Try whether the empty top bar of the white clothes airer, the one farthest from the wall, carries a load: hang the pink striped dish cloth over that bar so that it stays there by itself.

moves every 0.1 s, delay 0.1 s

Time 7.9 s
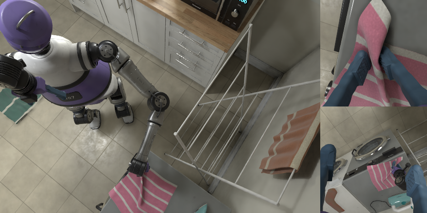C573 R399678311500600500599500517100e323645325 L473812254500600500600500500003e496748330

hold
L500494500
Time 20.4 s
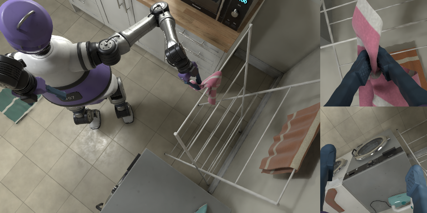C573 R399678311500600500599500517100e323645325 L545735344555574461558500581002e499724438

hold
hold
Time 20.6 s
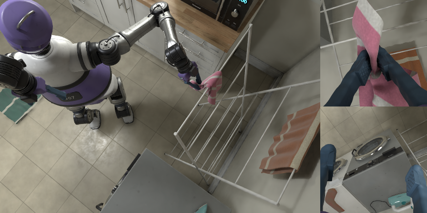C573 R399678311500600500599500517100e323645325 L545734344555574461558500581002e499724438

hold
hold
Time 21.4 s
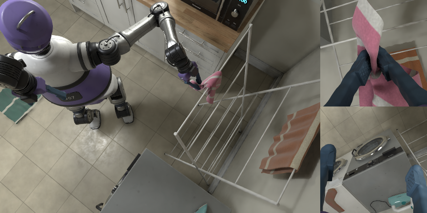C573 R399679311500600500599500517100e323645325 L545734344555574461558500581002e499724438

hold
hold
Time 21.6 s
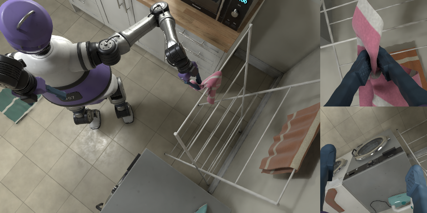C573 R399679311500600500599500517100e323645325 L545734344555574461558500581002e499724438

hold
hold
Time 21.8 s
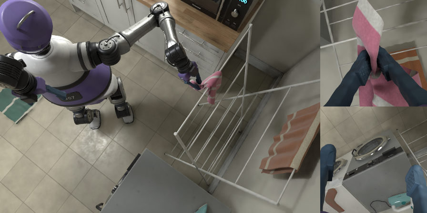C573 R399679311500600500599500517100e323645325 L545734344555574461558500581002e499724438

hold
hold
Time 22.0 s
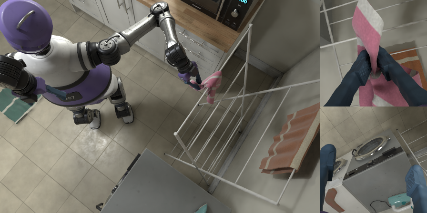C573 R399679311500600500599500517100e323645325 L545734344555574461558500581002e499724438

hold
hold
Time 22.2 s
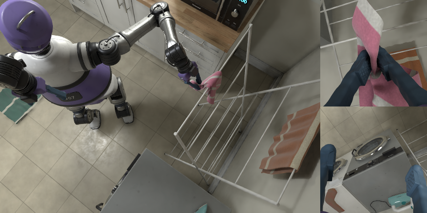C573 R399679311500600500599500517100e323645325 L545734344555574461558500581002e499724438

hold
hold
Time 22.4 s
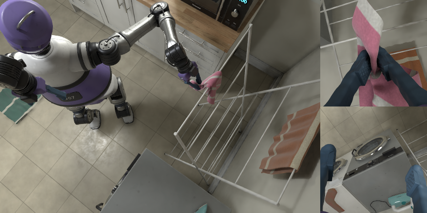C573 R399679311500600500599500517100e323645325 L545734344555574461558500581002e499724438

hold
hold
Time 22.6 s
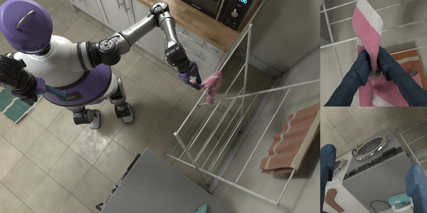C573 R399679311500600500599500517100e323645325 L545734344555574461558500581002e499724438

hold
hold
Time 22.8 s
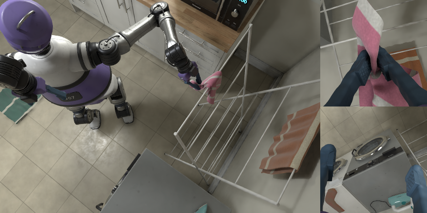C573 R399679311500600500599500517100e323645325 L545734344555574461558500581002e499724438

hold
hold
hold
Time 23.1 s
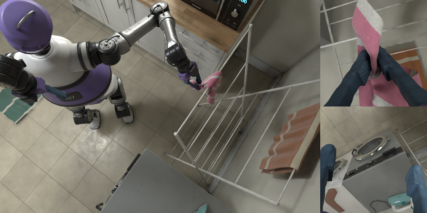C573 R399679311500600500599500517100e323645325 L545734344555574461558500581002e499724438

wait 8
L500500500500500500540
L500500500500500500540
L500500500500500500540
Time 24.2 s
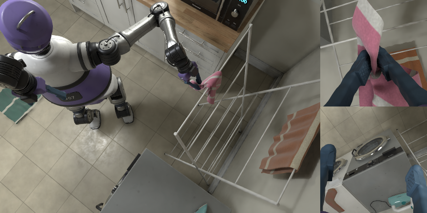C573 R399679311500600500599500517100e323645325 L545734344555574461558500581004e499724438

L500500500500500500535
hold
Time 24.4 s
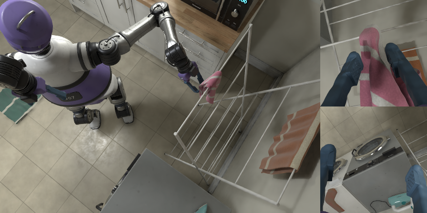C573 R399679311500600500599500517100e323645325 L545734344555574461558500581044e499724438

hold
L500500500500500500540
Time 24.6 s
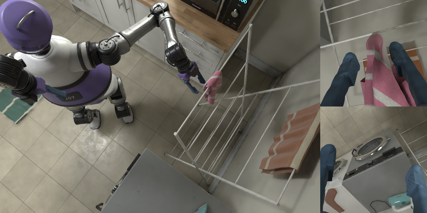C573 R399679311500600500599500517100e323645325 L545734344555574461558500581045e499724438

L495497503500500500540
L489493508500500500540
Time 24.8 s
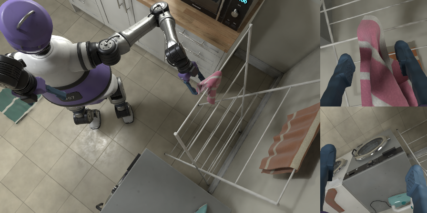C573 R399679311500600500599500517100e323645325 L544734344555574461558500581084e499724439

L482487514
L476483517
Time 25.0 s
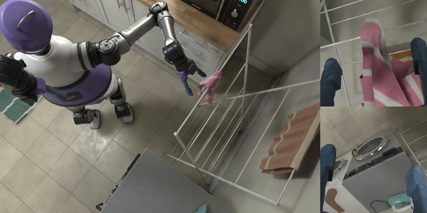C573 R399679311500600500599500517100e323645325 L540731348555574461558500581100e497724441

L474478518e493505506
L473473518
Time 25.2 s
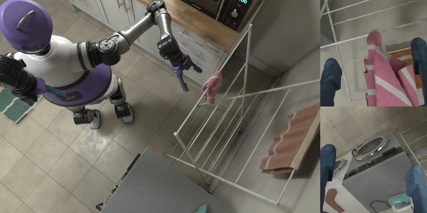C573 R399678311500600500599500517100e323645325 L536728351555574461558500581100e496724442

L475471518
L478470516
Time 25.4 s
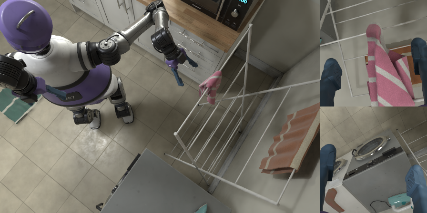C573 R399679311500600500599500517100e323645325 L530721355555574461558500581100e495725443

L483474512
L487480509e498487503
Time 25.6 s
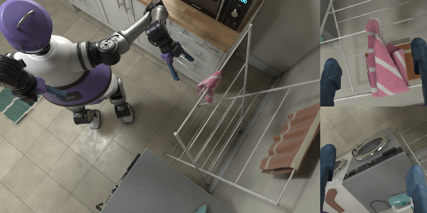C573 R399679311500600500599500517100e323645325 L524714359555574461558500581100e495723442

L493488505e495486505
L497496502
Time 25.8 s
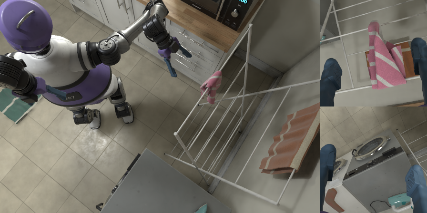C573 R399679311500600500599500517100e323645325 L523711360555574461558500581100e494720444

hold
hold
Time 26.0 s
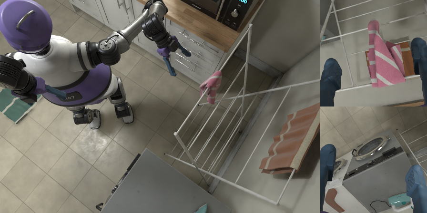C573 R399679311500600500599500517100e323645325 L522711360555574461558500581100e494720444

hold
hold
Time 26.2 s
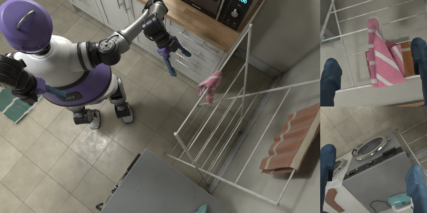C573 R399679311500600500599500517100e323645325 L522711360555574461558500581100e494720444

hold
hold
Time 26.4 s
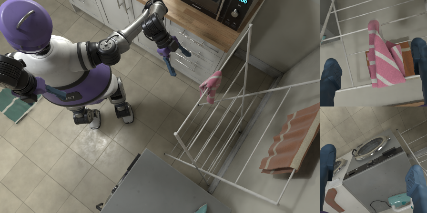C573 R399679311500600500599500517100e323645325 L522711360555574461558500581100e494720444

hold
hold
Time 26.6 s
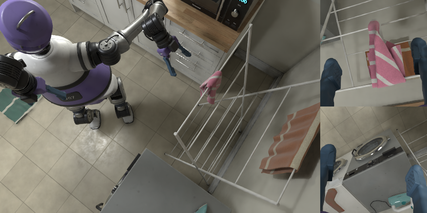C573 R399679311500600500599500517100e323645325 L522711360555574461558500581100e494720444

hold
hold
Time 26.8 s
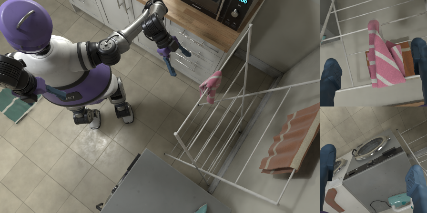C573 R399679311500600500599500517100e323645325 L522711360555574461558500581100e494720444

hold
hold
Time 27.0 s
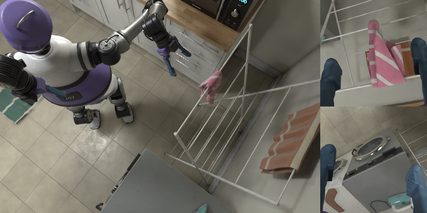C573 R399679311500600500599500517100e323645325 L522711360555574461558500581100e494720444

hold
hold
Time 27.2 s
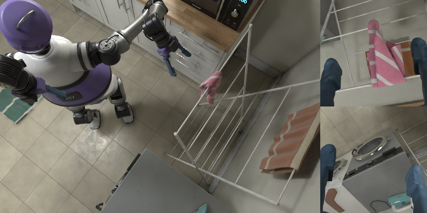C573 R399679311500600500599500517100e323645325 L522711360555574461558500581100e494720444

hold
hold
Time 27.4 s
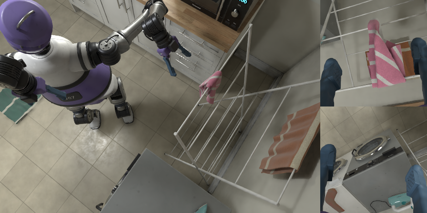C573 R399679311500600500599500517100e323645325 L522711360555574461558500581100e494720444

done
